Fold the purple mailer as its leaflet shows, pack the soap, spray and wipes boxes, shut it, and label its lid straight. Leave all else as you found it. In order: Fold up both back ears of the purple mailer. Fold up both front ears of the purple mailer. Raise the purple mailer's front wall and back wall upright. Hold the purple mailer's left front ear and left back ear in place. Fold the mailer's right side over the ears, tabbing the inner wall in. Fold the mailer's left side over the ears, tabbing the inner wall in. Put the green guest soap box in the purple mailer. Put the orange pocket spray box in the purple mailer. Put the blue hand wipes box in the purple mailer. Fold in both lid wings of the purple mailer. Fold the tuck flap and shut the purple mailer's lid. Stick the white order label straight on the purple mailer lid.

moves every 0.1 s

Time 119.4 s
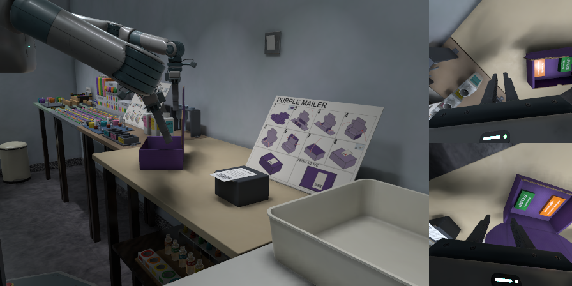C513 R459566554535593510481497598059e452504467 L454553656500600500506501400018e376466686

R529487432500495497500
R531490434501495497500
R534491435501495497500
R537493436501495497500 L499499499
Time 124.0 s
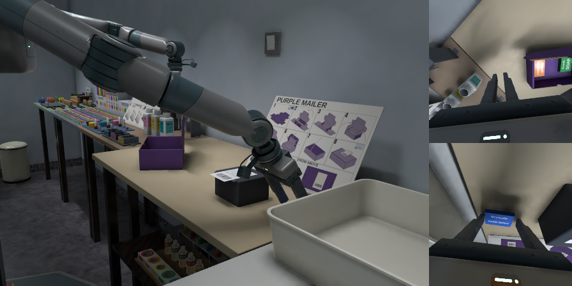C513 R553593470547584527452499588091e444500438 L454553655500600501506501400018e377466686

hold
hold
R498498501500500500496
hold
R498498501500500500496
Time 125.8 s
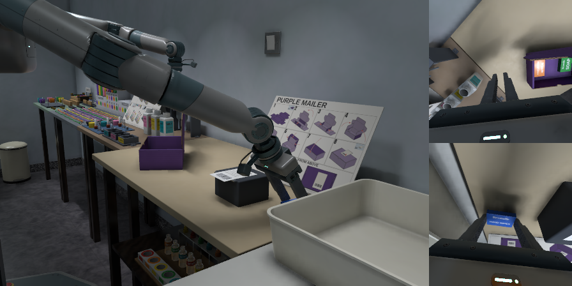C513 R553591470547584526452500588078e444498437 L454553655500600501506501400018e377466686

R490452505
R480443511500498500500
R470442516499495501500
R458448522499491502500
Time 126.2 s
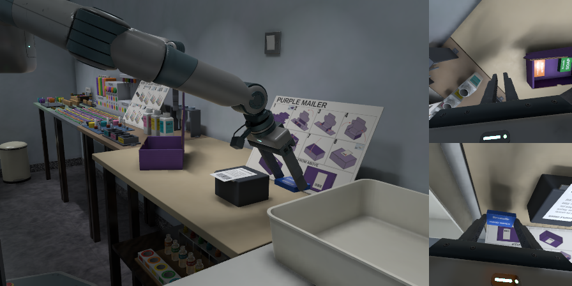C513 R547574473547585526450501586078e442488426 L454553655500600501506501400018e376466686

R449455526498489503500
R441464529498487503500
R437471531498487503500e485479474
R434479532499487503500
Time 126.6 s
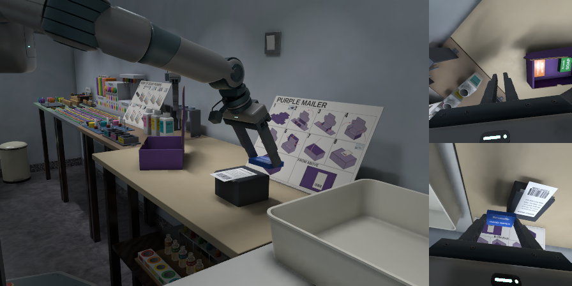C513 R530563482541586530439502579078e436480415 L454553655500600501506501400018e377466686

R432483532499487503500
R431487533499487503500
R431489534499486502500
R432491535499486502500
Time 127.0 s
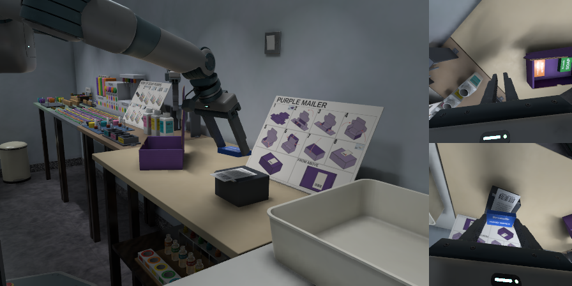C513 R509559492535587534429502570078e431476408 L454553655500600501506501400018e377466686

R433493536499486502500
R434493538499486502500
R435494539499487502500e502500502
R437494542500487502500e506501506
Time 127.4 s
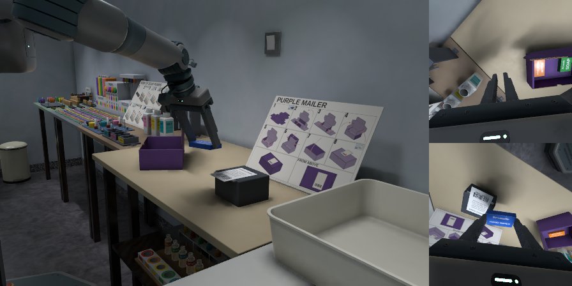C513 R488557504528588537419501559078e429476406 L454553655500600501506501400018e377466686

R438494544500487502500
R440495547501486502500
R443495550501487501500
R448496554501487501500
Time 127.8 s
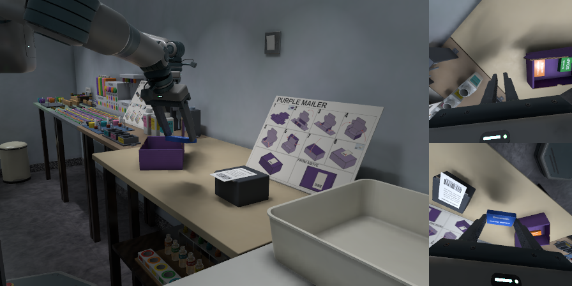C513 R470555518522589541412500547078e432478409 L454553655500600501506501400018e377466686

R451496557501487501500e526516535
R456497561501487501500e530516543
R460499563501487500500e531518549
R465501566501487500500e532519556
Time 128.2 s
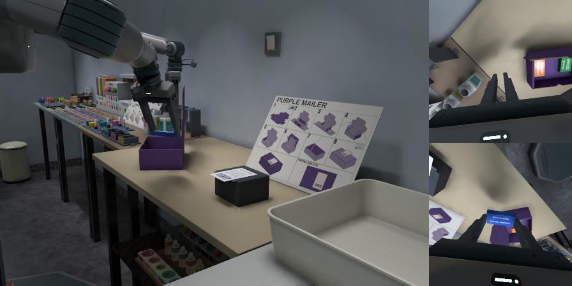C513 R457555537515588544406499534078e441483421 L454553656500600501506501400018e377466686

R470503567502487500500e529521559
R475506569502487500500e528518562
R479509569503487500500
R483513570503487499500
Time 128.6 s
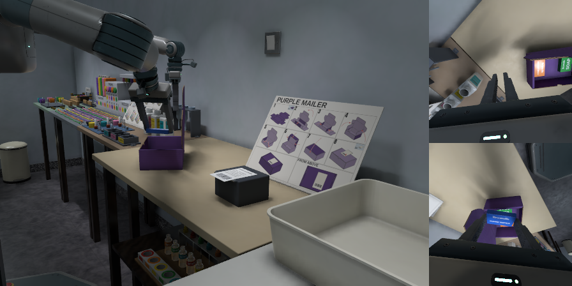C513 R449557559508588548402498520078e450489440 L454553656500600501506501400018e377466686

R487518569503487499500
R491525566503487499500
R495532562503488499500e507521558
R497541555504488499500
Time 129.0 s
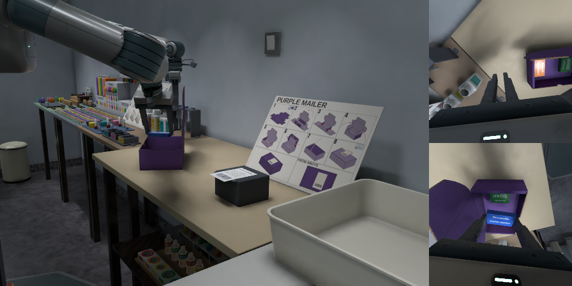C513 R446566580502586551400498506078e454496460 L454553656500600501506501400018e377466686

R499549547504489499500
R500554534503490499500
R501554522503492499500
R501546511
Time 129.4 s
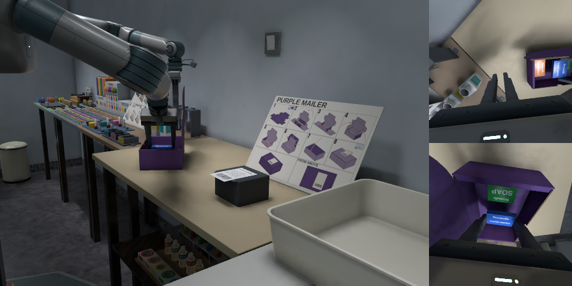C513 R446582592496585553400499495078e452504472 L454553656500600501506501400018e377466686

R500536503e492516509
R500526500
R499518499
R499512499
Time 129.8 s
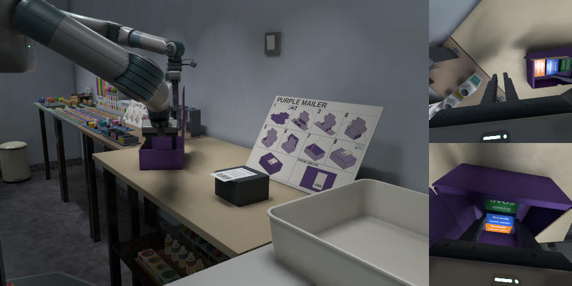C513 R446591593496584554400499494078e450509475 L454553656500600501506501400018e376466686

hold
R500502498
hold
hold
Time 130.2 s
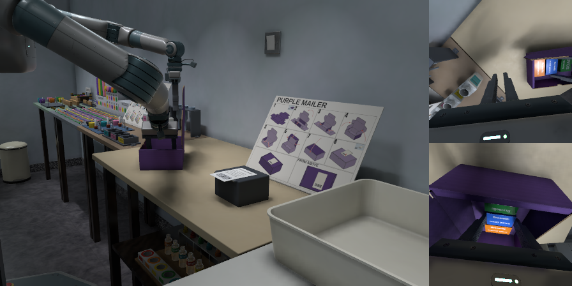C513 R446592593496584554400499494079e449510475 L454553656500600501506501400018e377466686

R500500498499500500510 L500498499500502500516
R500499499499500500508 L500497498499505499500
R500495499 L501495497497510499500
R499489500 L502493496495515499500e500499500
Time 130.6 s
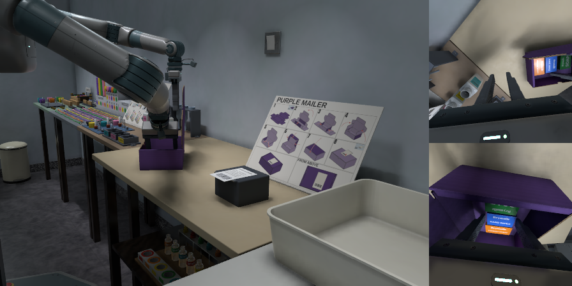C513 R447592592496584554400499494087e450510475 L454553655500600499499499400034e376466686

R499479499 L503492496494520499500e500497500
R498470498499500499500 L504491495493522498500
R498460497496500499500 L504491495493523498500
R497453496492500499500 L504491495493523497500
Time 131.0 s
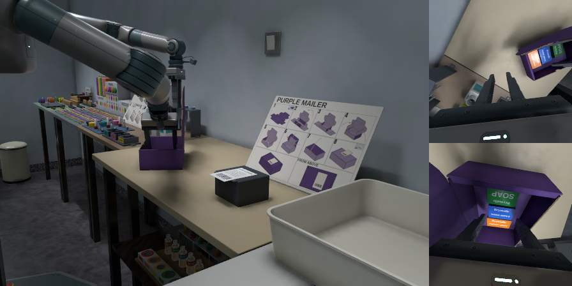C513 R447583592497585552400500494087e452506474 L456550654501600491476492403034e376465687

R496448494489500499500e519460516 L503491495493523497500
R493447491487500500500 L503491495493523496500
R491448486485500500500 L503491495493523496500
R490449481485500500500 L504491494493523495500
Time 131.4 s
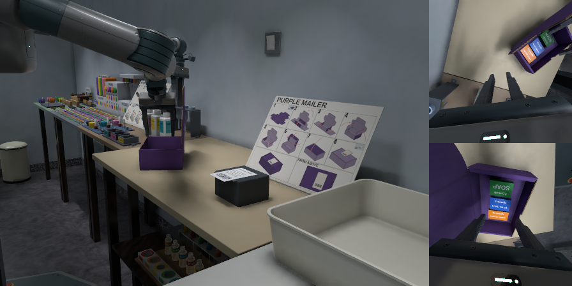C513 R445566589498592540400500494087e457493478 L457548653501599483452486413034e375466687

R489450476485500499500 L504491494493523495500
R489452471485500499500 L504492494493523494500
R489456465484500499500 L504492494493523494500
R491459459484500500500 L503493494493523493500
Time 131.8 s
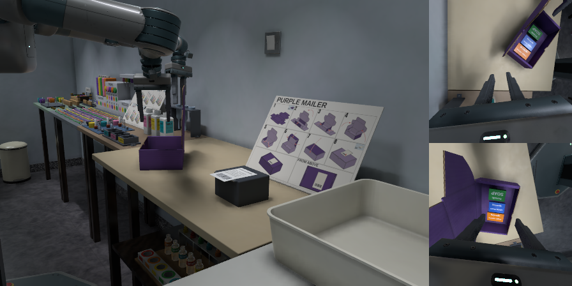C513 R442552580499597524400500495087e461480481 L458546652502597475431483430034e374467687

R496463455483500500500 L504492494493523493500e502502498
R502467451483500500500e505462493 L504493493494523492500e503503498
R511471451483500499500 L504493493494522492500
R520475452483499499500 L504494492494522492500
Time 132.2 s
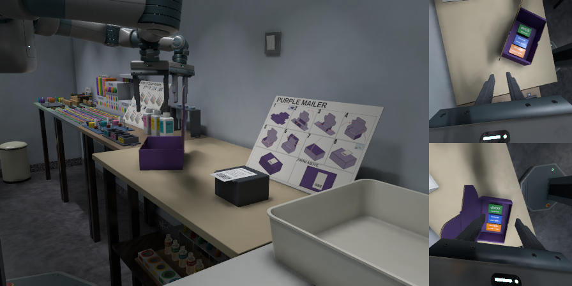C513 R443541566500600507400500495087e463468480 L460544650503595467414485450034e374468687

R531479458484500499500 L504495492493522491500
R539482465486500500500 L504495492493522491500
R546487475490500500500 L504496491493522490500
R549493483494500500500 L504496491493521490500
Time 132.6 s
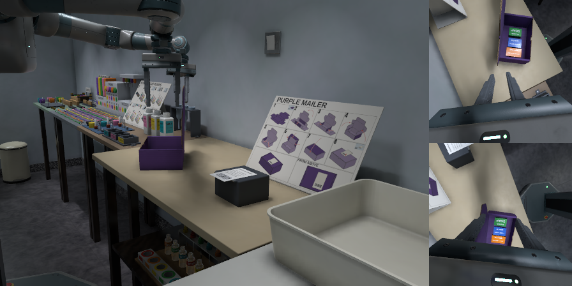C513 R455536556500600492400499494087e464461477 L461543648503591460404492473034e375471687

R546501490 L504497491494520490500
R540508495 L504499490494519490500
R527512498 L504502488496514493500
R516512499 L504505486
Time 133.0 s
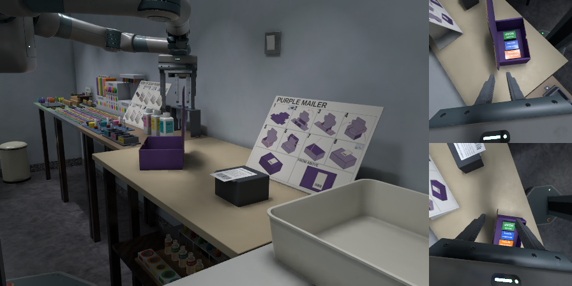C513 R467538554500600491400499495087e464461476 L463543645503589454400499491034e375474686

R507508500 L503504488499503498500
L502502493
hold
hold
hold
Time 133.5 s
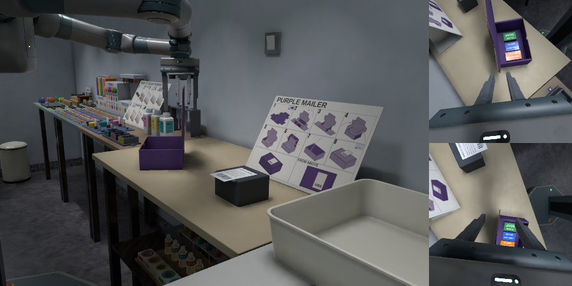C513 R469540554500600491400500494087e464462476 L464544643504588453400501494034e377475685

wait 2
R500500497 L499499498
hold
L499498498
hold
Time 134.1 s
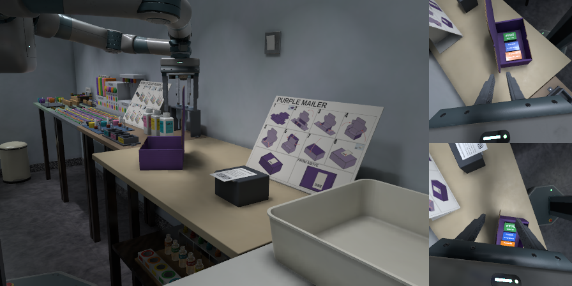C513 R469541554500600491400500494087e463462476 L464544642504588453400501494034e377475685

hold
hold
R499505498500500500460 L499506495e507501496
R499512498500500500460 L499514490
R499524496500500500460 L499527483
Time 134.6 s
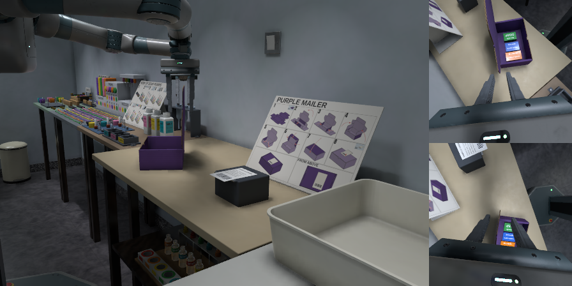C513 R469542554500600491400500494047e463463476 L464546641504588453400501494034e377475684

R499532495500500500487 L500536478
R499532495 L499537478
R499526496 L499530482
R498516497 L499518489
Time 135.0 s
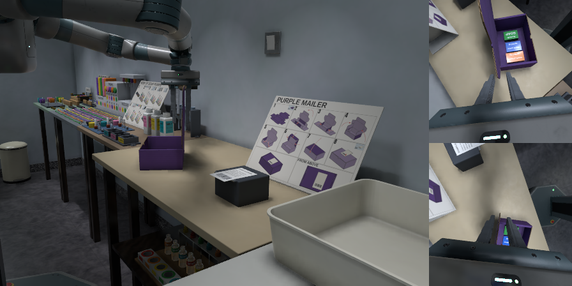C513 R469552553500600491400499495034e463469475 L464557635503588453400501494034e378481682

hold
hold
R499500499
hold
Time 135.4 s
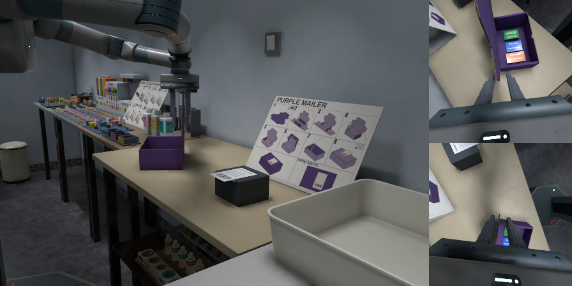C513 R469554552500600491400500494034e463470475 L464559634504588453400501494034e379483681

hold
R499499499500500500466 L499499499500500500466
R499499499
hold
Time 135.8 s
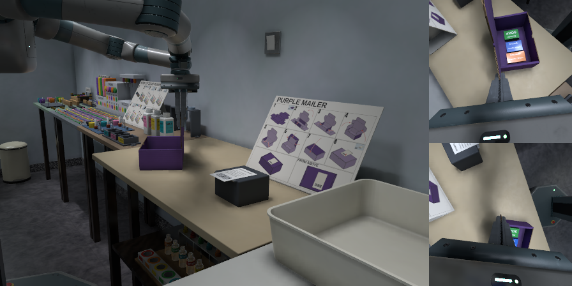C513 R469554552500600491400500494002e463470475 L464559634504588453400501494002e379483681

hold
R499499500
L499500499
R499499500500502500500e501497505 L498500499500497500500
R496499500500507500500e500499504 L495500499500493500500e494498505
R493499500500513500500e500501502 L492500498500487500500
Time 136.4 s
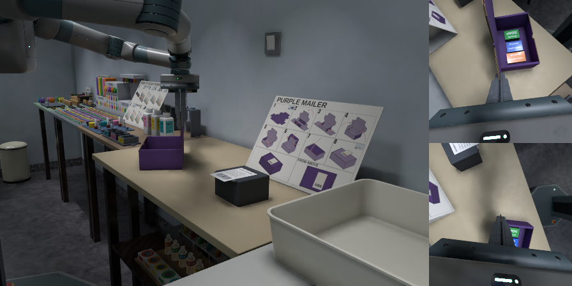C513 R469554552500600491400500497002e463469475 L464559634505588453400500491002e378483682

R490499501500519500500e500503503 L489500498500481500500
R489499501500523500500 L488500497500477500500
R488499502500526501500 L487500496500475500500
R488499503500527501500 L487500495500474500500
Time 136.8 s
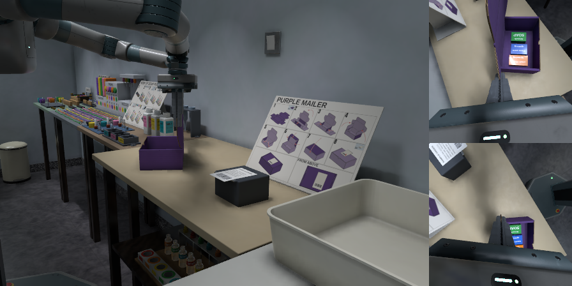C513 R466554553499600491402501519002e463470475 L461559634515588455405501469002e370481687

R488499503500527501500 L487500493500474500500
R487499504500527501500 L487500492500474500500
R488499504500527501500 L488500491500474500500
R488499505500527501500 L488500491500474500500
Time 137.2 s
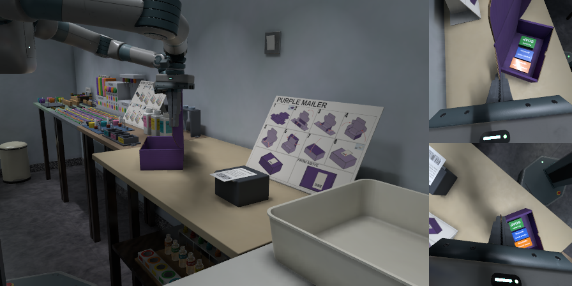C513 R462554554496600492411500546002e463472476 L457559632528588461418501443002e362480692

R489499506500526501500 L489500490500474500500
R490499507500526501500 L490500489500474500500e494499502
R490499507500526501500 L490500489500474501500
R490499508500527500500 L491500488500474500500
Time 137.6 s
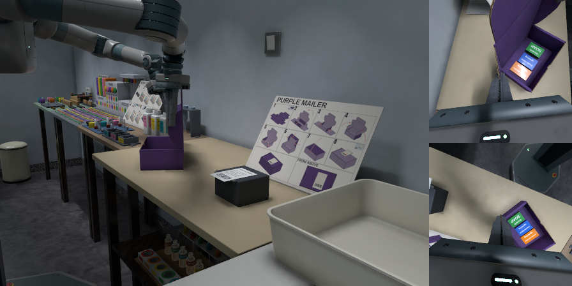C513 R459554556494600493428500570002e462473477 L454559629538588471438501422002e358480693

R490500508500527499500 L491500488500474499500
R490500509501526498500 L492501487500474498500
R490501509501526497500 L492501487500474497500
R490501509501526496500 L492502487500475496500
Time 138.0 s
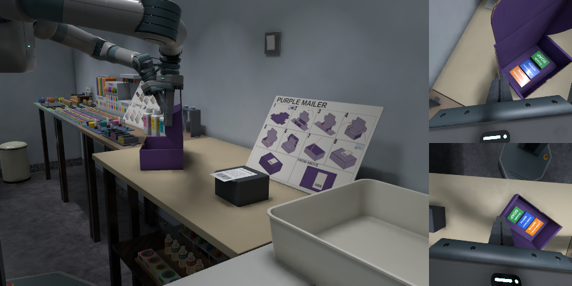C513 R456554559494600496451501587002e462475478 L451559626546587483462501407002e357484692

R490502509502526495500 L493503487500475494500
R490503510502525493500 L493504487499475493500
R489504509503525491500 L493505486498475491500
R489505509504523490500 L493506487498477489500
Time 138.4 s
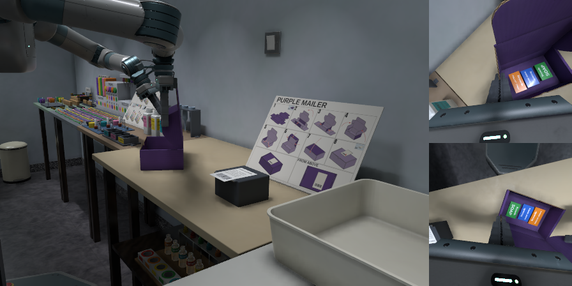C513 R453555563501600499477502597002e462477480 L449560622556583496489502401002e358493689

R488507508504520488500 L492508488498480487500
R488508506504516485500 L492510491498484485500e491535487
R487510504503511483500 L492511494499489483500e482533491
R486512501503506481500 L491513496500494481500
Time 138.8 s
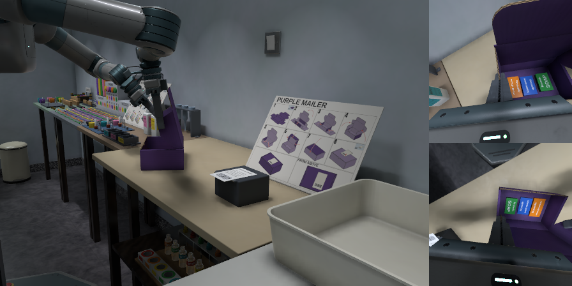C513 R450558565516599501497499600002e461480483 L447563619568573506509500400002e355505685

R486514500502503480500e496514521 L491514498501497480500
R487514499501501479500e495515525 L491515498501499480500
R489514499501501480500e495515525 L492514499501500481500
R491512499501500483500 L493513499502500484500
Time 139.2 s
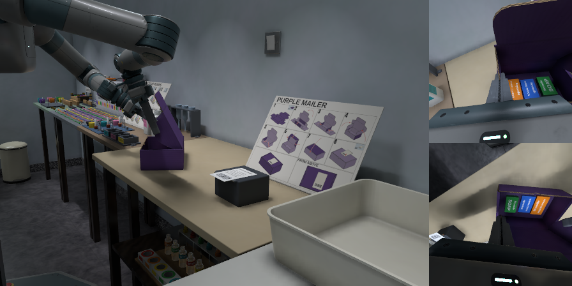C513 R446563565538593503499497600002e460485490 L445567618582556508511497401002e344514683

R493509499501500487500 L495510499502500487500
R495506499500500491500 L496507498501500492500
hold
hold
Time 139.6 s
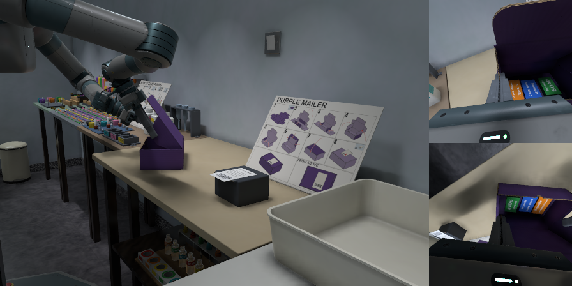C513 R444565565549587504498497600002e458489494 L443570618589546508511497401002e338519681

L499501499
L499501499
hold
hold
R500499499500501500540
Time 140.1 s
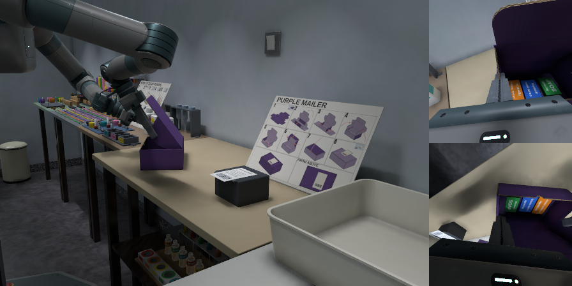C513 R444565565549587504498497600003e458489495 L443570618589545508511497401002e338519681

R500499499500501500540
R499499499500500500540
R499499499500500500517
hold
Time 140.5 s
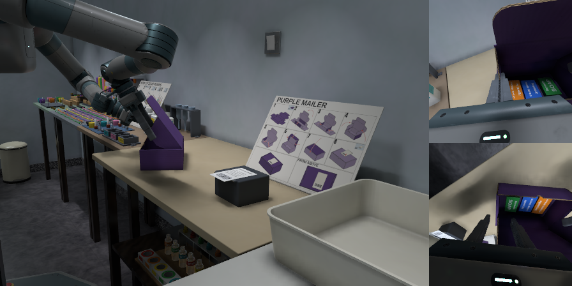C513 R444565565549587504498497600060e458489495 L443570618589545508511497401002e338520681

hold
R498496498
R494491498
R488480499500499500500e503484509
R481469500498497501500e506468518
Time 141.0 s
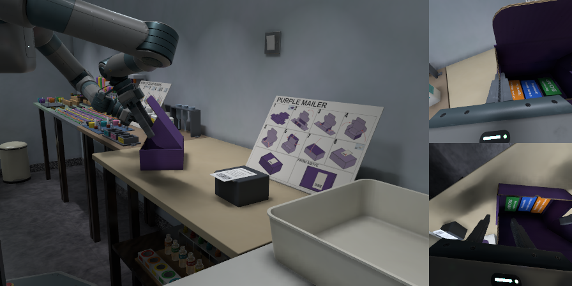C513 R442562565549587504498497600060e458488495 L443570618589545508511497401002e338520681

R477462501496493502500e507460521
R477462502493488504500e506460519
R479465502491484505500
R483467502490481506500
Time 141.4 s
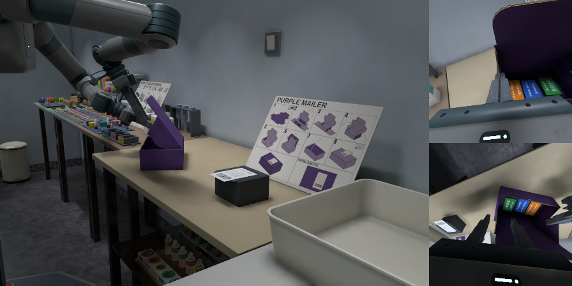C513 R435550566545589504485504599060e460476502 L443570618589545508511497401002e338520681

R486467502489480507500
R489466502489479507500
R492466503490479507500
R494466503491478507500e503462496
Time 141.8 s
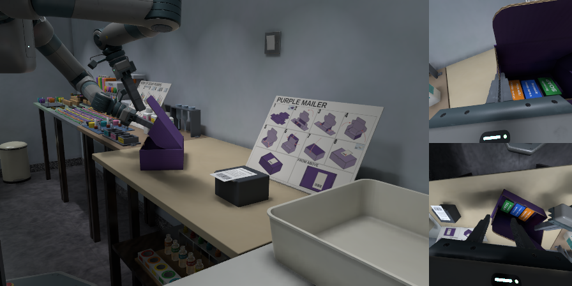C513 R432541567539592503465512593060e462465503 L443570618589545508511497401002e338520681

R498466506491478507500
R502467509492478507500
R506470513492478507500
R510475518493478507500
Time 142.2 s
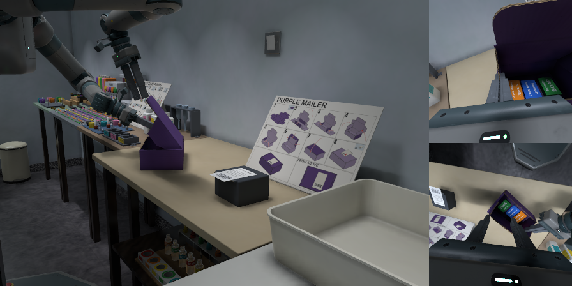C513 R433531570531595502443517580060e462454502 L443570618589545508511497401002e338520681

R514480521493478507500
R516485524494478507500
R518489526494478507500
R518492527495477507500
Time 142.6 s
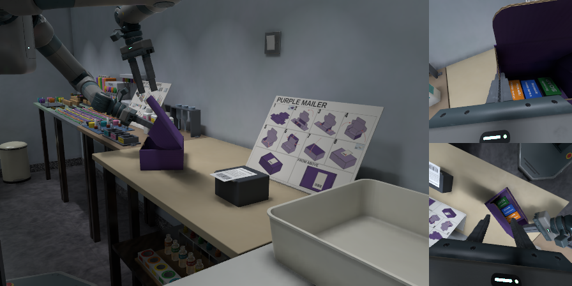C513 R438526578522597501422517560060e462449502 L443570618589545508511497401002e338520681

R518494528495477507500
R518496528496477507500
R518500528496477507500
R517503528497477507500
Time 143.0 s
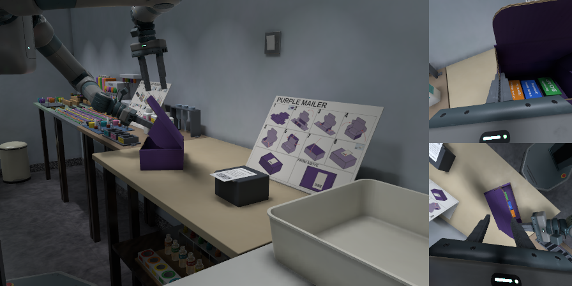C513 R444525587514599500408513538060e461449506 L443570618589545508511497401002e338520681

R516507528497477507500e496508519
R515510528498477507500
R514514527498477507500
R512517526499476507500
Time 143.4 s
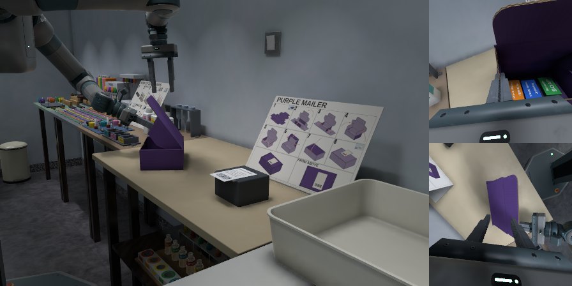C513 R449529597506600499401506514060e459452513 L443570618589545508511497401002e338519681

R507519523499478506500
R500519519500482505500
R489520512500487503500
R478523505
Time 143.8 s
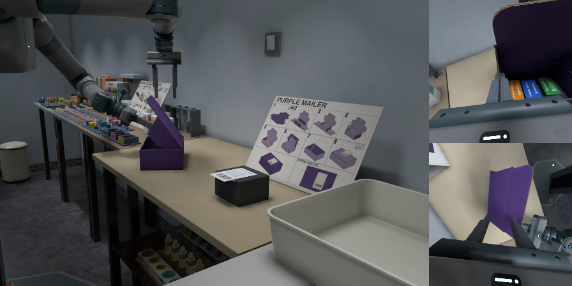C513 R449535603500600499400500495060e458458519 L443570618589545508511497401002e338520681

R474528500
R477533498
R486539498 L500500499500500501500
R496544499
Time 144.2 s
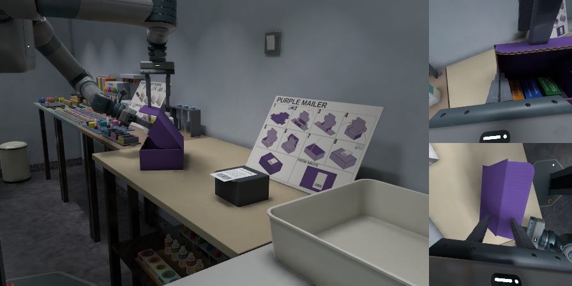C513 R442545603499600499400499493060e457464520 L443570618589544509511497401002e337520681

R505542499500500498500
R508535500501500496500
R507525499
R504516499
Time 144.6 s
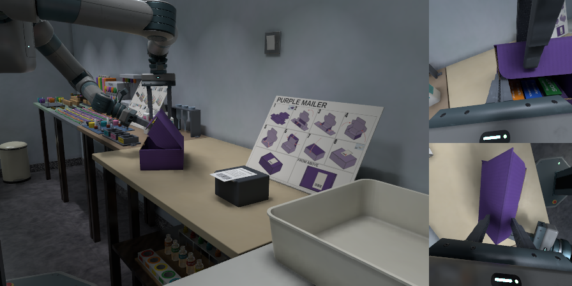C513 R444555603502600500400501492060e456470521 L443570618589545508511497401002e338520681

hold
R502503498500501498500
R501501498
hold
